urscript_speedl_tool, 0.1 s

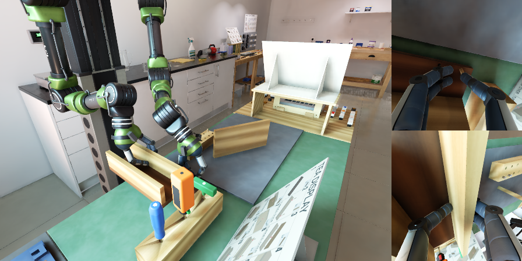R -171 417 593, 46 88 13, 56 -40 73, 13, tips 0 -15 145, 12 14 147, -12 15 147. L -12 480 583, 12 99 -7, 86 -14 -50, 13, tips 0 15 145, 12 -15 147, -12 -14 146. Base. Camera 534, -1 46 89, 100 1 0

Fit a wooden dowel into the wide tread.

speedl(in_tool([0.000, 0.000, 0.000, 0.00, 0.00, 0.00]), a=5) # right
rq_move(255) # right
set_thumb([0.000, 0.000, 0.000]) # right
set_index([0.000, 0.000, 0.000]) # right
set_middle([0.000, 0.000, 0.000]) # right
speedl(in_tool([0.002, -0.005, 0.035, 0.00, 0.00, 0.00]), a=5) # left
rq_move(229) # left
set_thumb([0.000, 0.000, 0.000]) # left
set_index([0.000, 0.000, 0.000]) # left
set_middle([0.000, 0.000, 0.000]) # left
set_base([0.000, 0.000, 0.00])
